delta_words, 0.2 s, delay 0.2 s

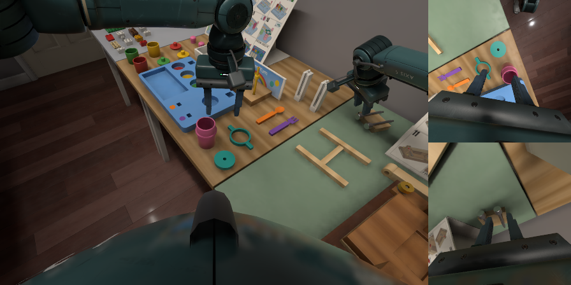R 463 440 503, 43 90 12, -21 -3 98, 30. L 20 333 370, -1 100 -1, -100 -1 7, 54. Base. Head 0 51. Camera 503, 0 78 63, 100 0 0

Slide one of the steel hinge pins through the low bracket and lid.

R right 1 down 6 away 1 tipnear 1 ccw 3 tipright 2 L right 0 B500500500
